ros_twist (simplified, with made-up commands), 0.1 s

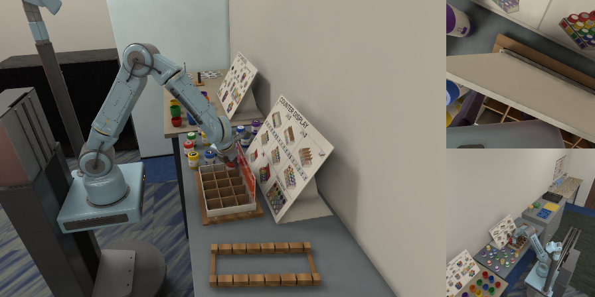R 562 -76 69, 33 24 -91, 59 -80 1, 53. Base. Camera 388 -971 694, 12 84 -52, 98 -17 -4

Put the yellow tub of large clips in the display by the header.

twist: {linear: {x: -0.045, y: 0.032, z: 0.128}, angular: {x: 0.00, y: 0.00, z: 0.48}}
gripper: {position: 0.053}
cmd_vel: {linear: {x: 0.000, y: 0.000}, angular: {z: 0.00}}
